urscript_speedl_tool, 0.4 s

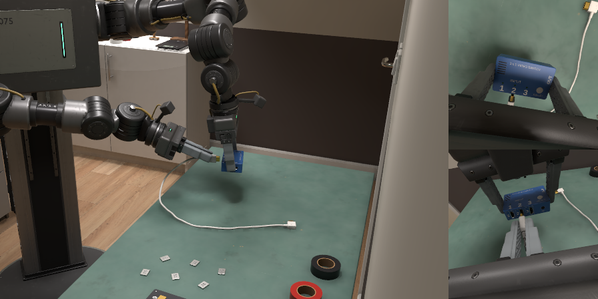R -29 495 1137, 93 37 -8, -8 0 -100, 9. L 33 495 1122, 17 99 -1, -8 0 -100, 79. Camera 1426, 1 39 92, 100 -3 0

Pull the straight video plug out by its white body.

speedl(in_tool([-0.005, 0.000, -0.014, 0.00, 0.00, 0.00]), a=5) # right
rq_move(252) # right
speedl(in_tool([0.000, 0.000, 0.000, 0.00, 0.00, 0.00]), a=5) # left
rq_move(140) # left
